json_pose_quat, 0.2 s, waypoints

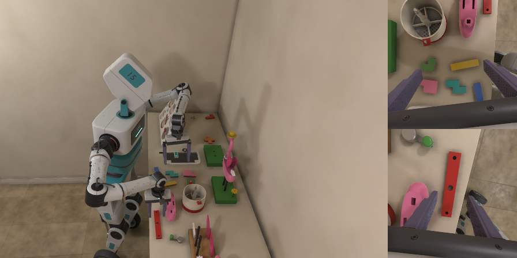R 372 -309 85, 0 0 -100, -92 -40 0, 62. L 388 -7 216, 12 -18 -98, -86 -51 -1, 128. Base. Camera 650 -1255 1343, -12 81 -57, 97 22 11
{"right": {"position": [0.372, -0.309, 0.085], "rotation": [0.000, -0.836, 0.548, 0.000], "gripper": 0.062}, "left": {"position": [0.388, -0.007, 0.216], "rotation": [0.051, 0.862, -0.495, 0.097], "gripper": 0.128}, "base": [0.000, 0.000, 0.000]}

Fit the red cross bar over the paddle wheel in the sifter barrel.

{"right": {"position": [0.372, -0.309, 0.086]}, "left": {"position": [0.360, 0.011, 0.219], "rotation": [0.051, 0.863, -0.495, 0.091]}}
